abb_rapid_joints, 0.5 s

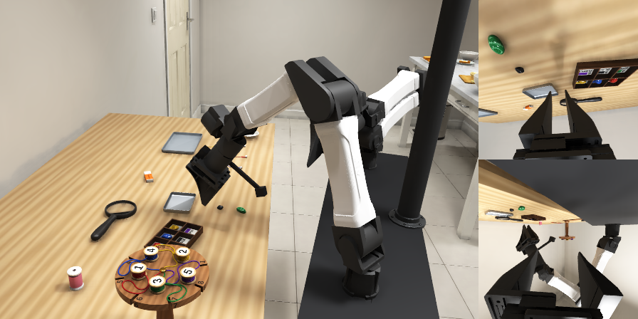R joints 55 -65 176 -6 82 4, 183 -78 131, 43 86 -27, -88 47 10, 75. L joints 32 22 106 21 106 25, 448 96 71, 56 -1 -83, 3 100 1, 25. Camera 122 993 609, 24 -88 -41, -96 -28 3
T_ROB_R: MoveAbsJ [55.0,-64.8,176.3,-5.7,81.9,3.7], vmax, fine, tool0;
T_ROB_R: g_MoveTo 75.0;
T_ROB_L: MoveAbsJ [31.7,22.1,106.1,21.5,106.4,25.1], vmax, fine, tool0;
T_ROB_L: g_MoveTo 24.9;

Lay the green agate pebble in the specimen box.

T_ROB_L: MoveAbsJ [46.5,22.7,108.5,24.5,114.2,42.0], vmax, fine, tool0;
